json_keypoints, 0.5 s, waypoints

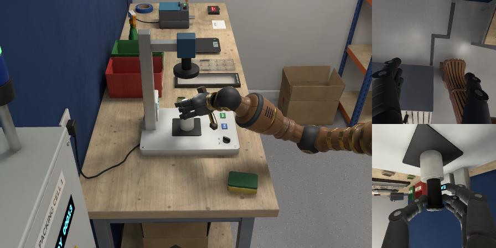R 644 -623 1033, 53 -64 -56, 77 64 0, 26, tips 0 -21 145, 23 32 147, 0 23 146, -23 32 147. L 435 370 1054, 0 0 -100, 0 -100 0, 126, tips 0 76 145, 23 -74 147, 0 -74 147, -23 -74 147. Camera 664 519 1824, -1 -79 -61, -100 1 0
{"right": {"points": [580.3, -546.4, 1099.2, 626.6, -637.7, 1032.5, 661.9, -608.2, 1032.6], "thumb": [0.0, -21.1, 145.1], "index": [23.0, 32.3, 146.5], "middle": [0.0, 22.5, 146.0], "ring": [-23.0, 32.3, 146.5]}, "left": {"points": [434.6, 370.4, 1173.9, 434.7, 297.3, 1054.0, 434.7, 443.4, 1053.9], "thumb": [0.0, 75.8, 144.9], "index": [23.0, -74.1, 146.5], "middle": [0.0, -74.1, 146.5], "ring": [-23.0, -74.1, 146.5]}}

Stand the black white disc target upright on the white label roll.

{"right": {"points": [579.6, -545.8, 1099.5, 620.5, -641.2, 1032.4, 666.1, -603.2, 1032.4], "thumb": [0.0, -30.8, 144.8], "index": [23.0, 39.5, 146.5], "middle": [0.0, 30.4, 146.2], "ring": [-23.0, 39.5, 146.5]}, "left": {"points": [435.2, 370.1, 1173.7, 435.2, 297.0, 1053.7, 435.2, 443.1, 1053.7]}}
